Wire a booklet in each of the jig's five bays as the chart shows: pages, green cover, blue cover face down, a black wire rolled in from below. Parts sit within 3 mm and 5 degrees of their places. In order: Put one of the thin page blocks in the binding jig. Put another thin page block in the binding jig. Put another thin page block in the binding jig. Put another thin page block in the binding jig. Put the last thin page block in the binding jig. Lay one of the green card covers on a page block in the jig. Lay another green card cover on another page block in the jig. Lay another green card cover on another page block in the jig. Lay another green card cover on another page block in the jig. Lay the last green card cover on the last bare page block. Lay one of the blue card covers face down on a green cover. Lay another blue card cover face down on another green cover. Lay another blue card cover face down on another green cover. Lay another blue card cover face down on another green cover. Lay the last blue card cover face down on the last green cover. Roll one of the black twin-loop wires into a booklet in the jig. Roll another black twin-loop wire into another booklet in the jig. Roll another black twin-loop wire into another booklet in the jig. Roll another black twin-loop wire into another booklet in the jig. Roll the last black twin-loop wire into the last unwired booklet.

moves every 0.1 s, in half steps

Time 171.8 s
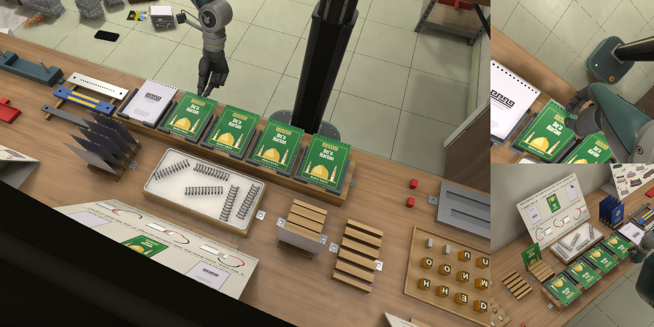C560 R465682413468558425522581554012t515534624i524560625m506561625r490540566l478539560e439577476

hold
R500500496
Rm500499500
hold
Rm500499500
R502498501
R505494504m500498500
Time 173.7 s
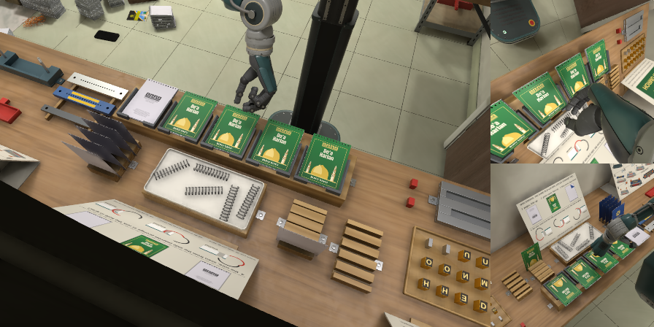C560 R498654378439574473578553468011t515534624i524560625m506560625r490540566l478539560e446586447

R563476397486570469500
R561478396486570469500e550530424
R558480393484570468500e555528427
R554482391484570468500e561530432
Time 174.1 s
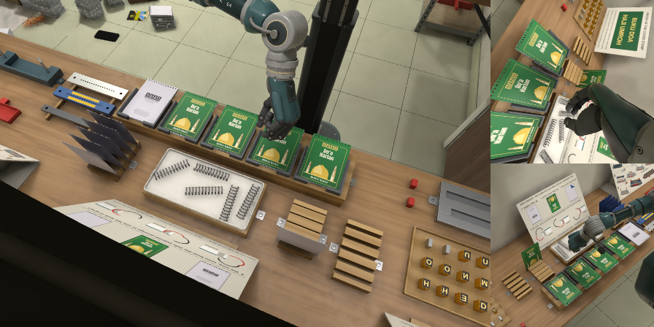C560 R511650355450587495560530426011t515534624i524560625m506560625r490540566l478539560e457593430

R550486391486570469500e569532435
R546488389485570471500e575528436
R545492386483570470500e580524439
R542496385483570470500e587518439
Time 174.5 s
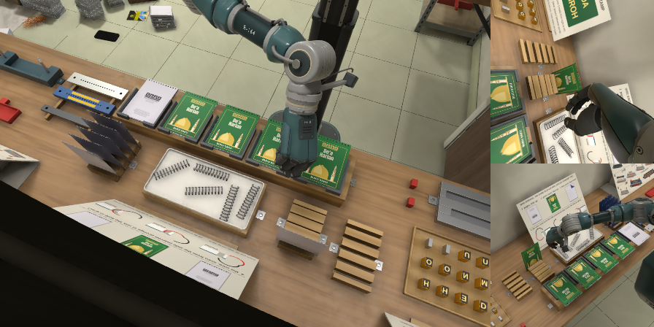C560 R522648331473596507518512402011t515534624i524560625m506560625r490540566l478539560e474599415

R536500384486570469500
R531506384485568471500
R522516389485560475500
R515522399489548481500e600472448
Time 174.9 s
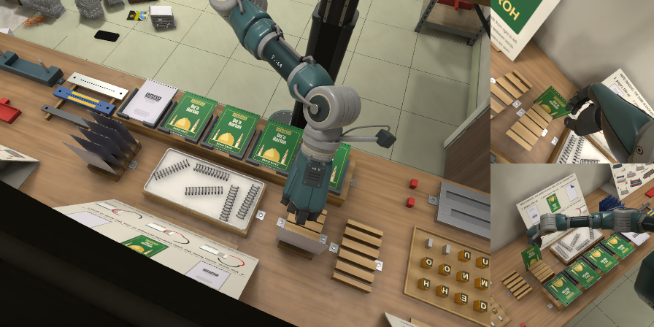C560 R529651306498600506473506404011t515534624i524560625m506560625r490540566l478539560e496600403

R507520426492530489500e576460457
R498514453494516495500e551466471
R494506480
R495500496
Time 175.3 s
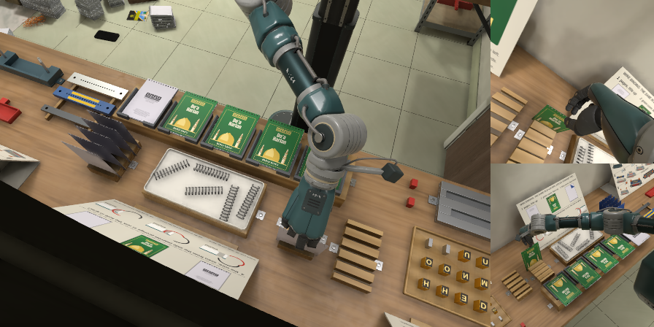C560 R530654297504600504462505407011t515534624i524560625m506560625r490540566l478539560e507594396

hold
hold
hold
hold
R501504503
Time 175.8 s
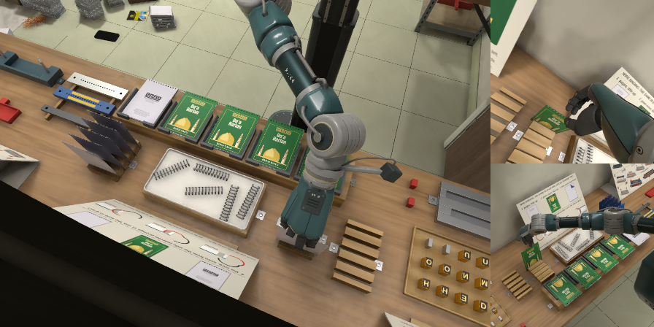C560 R529654297503600503463504407011t515534624i524560625m506560625r490540566l478539560e507594396

R501512503e508496497
R503522504499502502500e511492496
R500528504e512496497
R503528508e509500500
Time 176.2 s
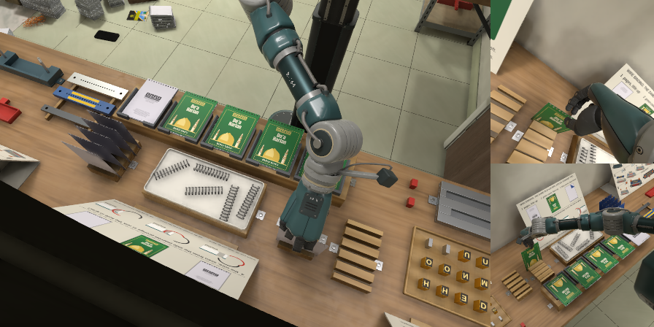C560 R529658297502600503462504408011t515534624i524560625m506560625r490540566l478539560e508593396

R505522513e502504501
R505514513e499504502
R504508511
hold
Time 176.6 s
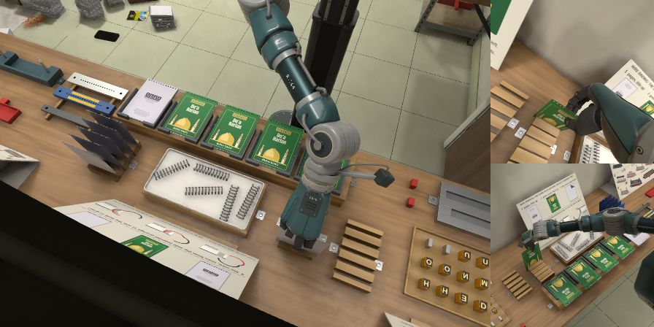C560 R530662299503600503462504408011t515534624i524560625m506560625r490540566l478539560e508594396

R501500503
R501500503t500503500i500498500m500497500
Rt500505500i500496500m500495500
Rt500505500i500496500m500495500
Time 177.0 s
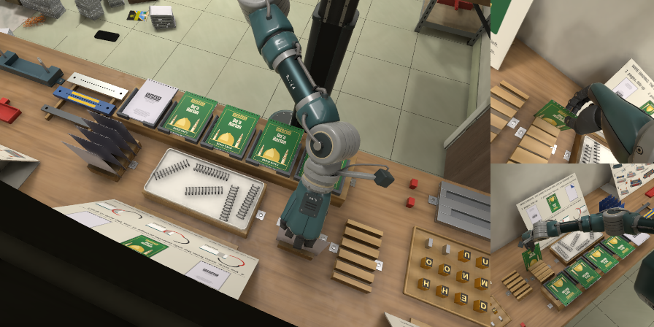C560 R530663299502600503462504408007t515536624i524558625m506557625r490540566l478539560e508594397

Rt500505500i500495500m500495500
Rt500505500i500495500m500495500
Rt500504500i500495500
Rt501504499i500499500m500498499
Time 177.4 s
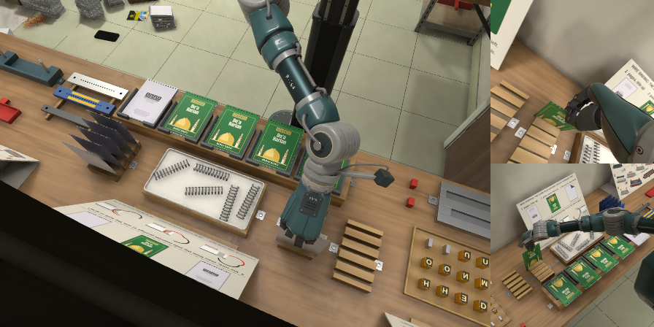C560 R530662299502600503462504408000t515540625i524553626m507553626r490540566l478539560e508594397

Rt501509496i499498498m499497497r500500498l501500498
Rt502514494i498496497m499495496r500500497
Rt501513495l501500497
Ri499495498m500494497r500500497l501500497
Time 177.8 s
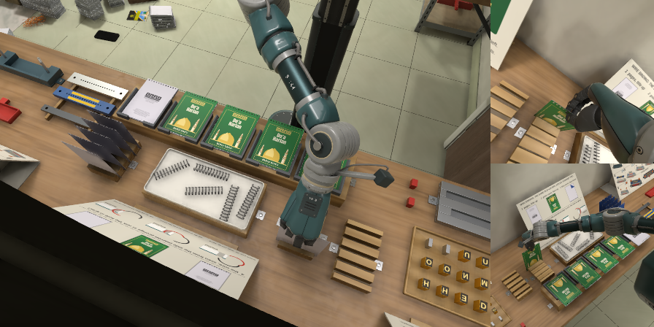C560 R530663299502600503462504408000t515542624i523553625m506553625r490540563l479539557e508594397

Rt501511496r500500497
Rr500500497l501500498
Rr500500497l500500498
hold
R501496503r500501497l500500498
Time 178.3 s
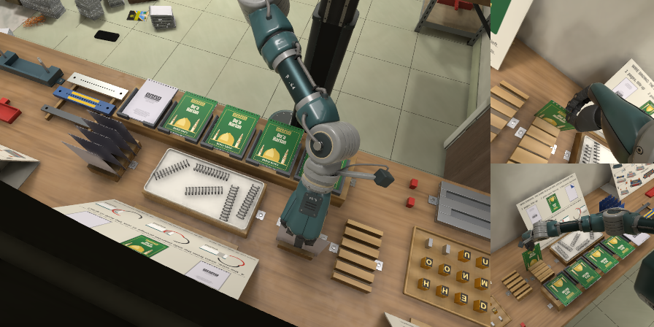C560 R530663299502600503462504408000t515542624i524553625m507553625r490540559l479539554e508594397

R501488503
R503476504
R503456508r500501499l500501499
R503436517499500502500e461472499
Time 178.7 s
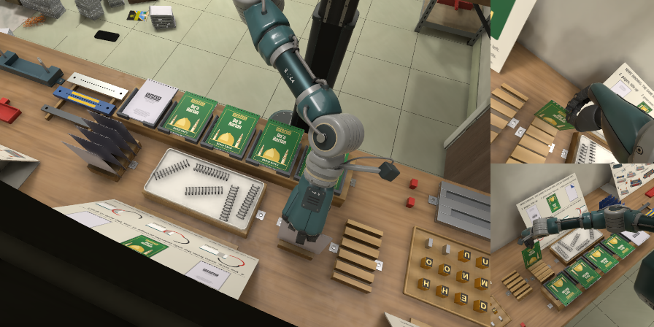C560 R530656300502600503462503408000t515542624i524553625m507553625r490541557l479540552e505593397

R502426538500496504500e440468505
R498428564505490509500r500501499l500501499e426470516
R493444585509478518500
R486462600513466528500
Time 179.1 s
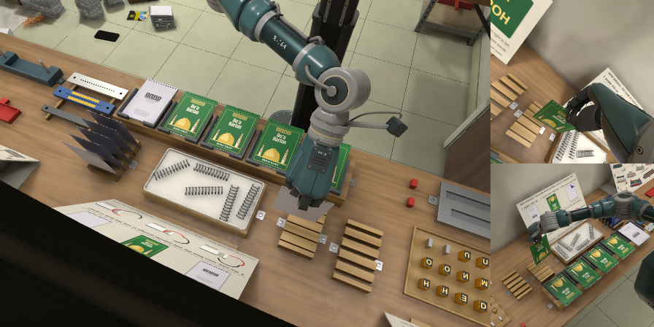C560 R529643312494600505469503405000t515542624i524553625m507553625r490542557l478541551e489586400

R476478606517456535500r499501499l500501500
R468490604518452537500
R462498604517452539500e438470532
R457502604519452540500e442466532
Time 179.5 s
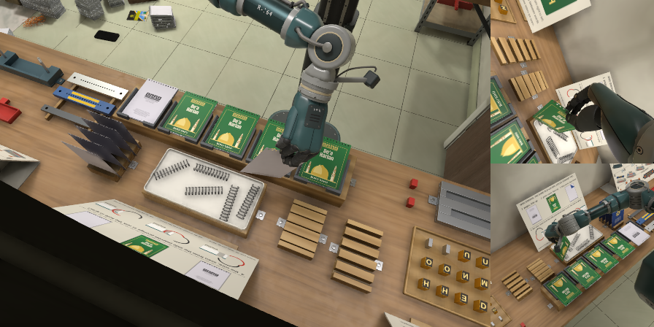C560 R520639337461592508505511401000t515542624i524553625m507553625r490542556l478542551e474581407

R451506603519450540500e441470540
R446510603519450540500e444472544
R441514600518452542500e444474548
R439516599519452540500e449478551
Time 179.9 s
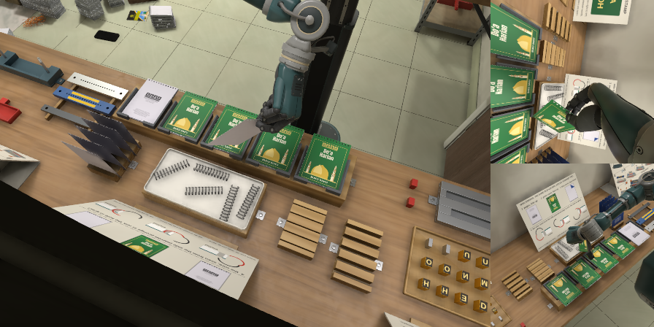C560 R506641358434575499534529411000t515542624i524553625m507553625r490542556l478542551e461575416

R437518599519452540500e449476555
R433520599517452539500e450476563
R429520597517452539500e451478570
R427522596517454539500e452482577
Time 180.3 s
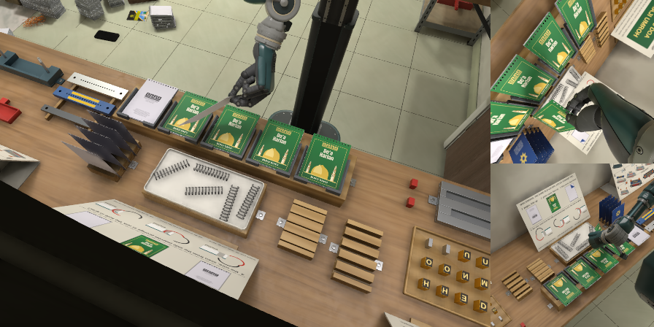C560 R492644376420557482550549429000t515542624i524553625m507553625r490542556l478542551e450570430

R426526593517454539500e454504596
R426528591515454538500e453528631
R424532590516452536500e458532662
R422532589517452539500e470520674
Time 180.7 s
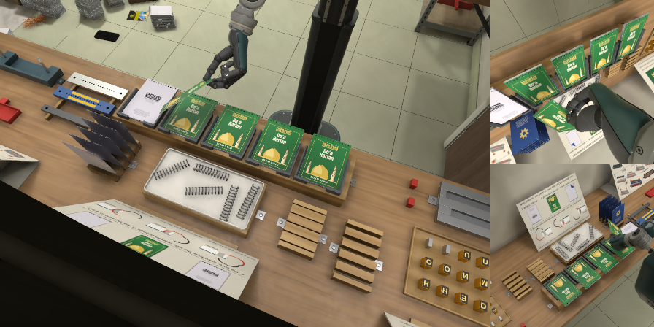C560 R475650395417537458554571455000t515542624i524553625m507553625r490542556l478542551e440574457

R421534586516452541500e490510673
R419536581516452541500e503488657
R416538577516452541500e511470630
R418542574515450538500
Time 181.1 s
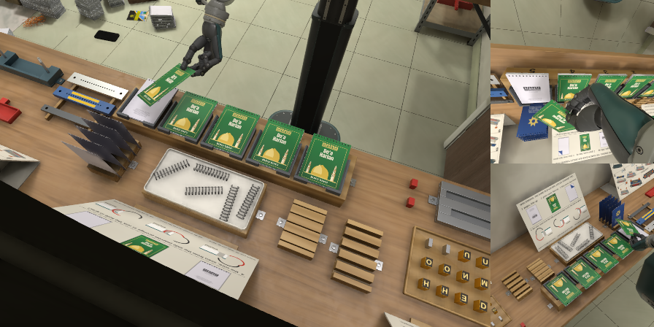C560 R457657412428519433540590482000t515542624i524553625m507553625r490542556l478542551e440572490

R418548569515450538500
R422554565515452538500
R432560554514456536500
R443562541512462530500
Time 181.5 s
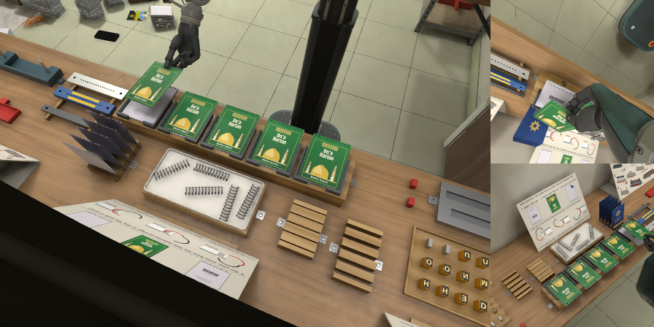C560 R439670427454510412513599505000t515542624i524553625m507553625r490542556l478542551e442568500

R460550523508476520500
R480534510504488511500
R494516504
R502504501502498501500
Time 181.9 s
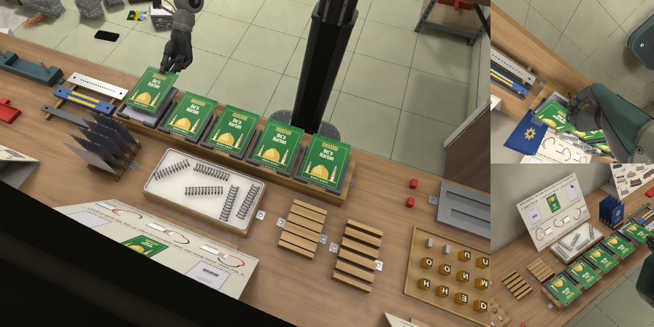C560 R435677429462510408505599509000t515542624i524553625m507553625r490542556l478542551e442572496

hold
hold
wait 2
R501498498
hold
